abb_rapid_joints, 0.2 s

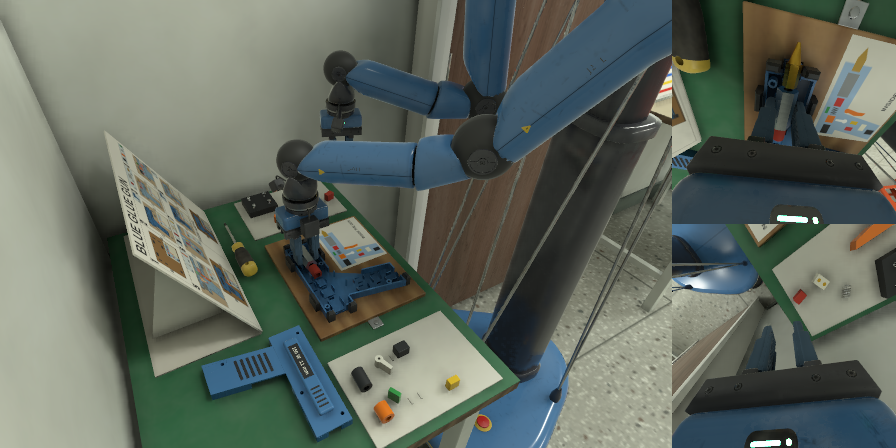R joints 28 -15 122 0 -107 78, 306 -335 891, 0 0 -100, 96 -27 0, 27. L joints -40 29 54 -1 -84 136, 479 -108 818, 0 3 -100, -99 -11 0, 26. Torso joints 752. Base. Camera 661 542 1432, -28 -73 -62, -93 37 -1
T_ROB_R: MoveAbsJ [27.8,-15.2,122.3,-0.1,-107.2,78.0], vmax, fine, tool0;
T_ROB_R: g_MoveTo 27.3;
T_ROB_L: MoveAbsJ [-39.7,29.0,54.1,-1.4,-84.5,136.2], vmax, fine, tool0;
T_ROB_L: g_MoveTo 25.6;
Set_torso [751.9];
Set_base [0.0,0.0,0.0];

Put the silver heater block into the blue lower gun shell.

T_ROB_L: MoveAbsJ [-39.1,27.5,56.3,-0.3,-83.8,135.5], vmax, fine, tool0;
T_ROB_L: g_MoveTo 15.8;
Set_base [-0.1,0.0,0.0];
